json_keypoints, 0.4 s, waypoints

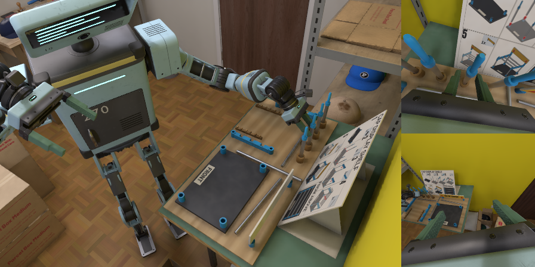R 447 -101 510, 61 56 -57, 70 -71 5, 110. L 452 642 111, 63 31 -71, 44 -90 0, 34. Base. Camera 1010 -37 937, -66 27 -70, 47 88 -10
{"right": {"points": [374.0, -167.3, 577.6, 401.4, -54.3, 506.2, 492.5, -146.8, 513.0]}, "left": {"points": [376.0, 604.4, 195.7, 464.2, 617.8, 110.9, 440.0, 666.5, 110.9]}, "base": [0.0, 0.0, 0.000]}

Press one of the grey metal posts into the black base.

{"right": {"points": [374.2, -167.5, 577.4, 401.8, -54.4, 506.2, 492.8, -147.0, 513.0]}, "left": {"points": [387.9, 611.6, 181.7, 476.3, 624.4, 97.1, 452.6, 673.3, 97.1]}, "base": [-0.2, 0.3, 0.000]}
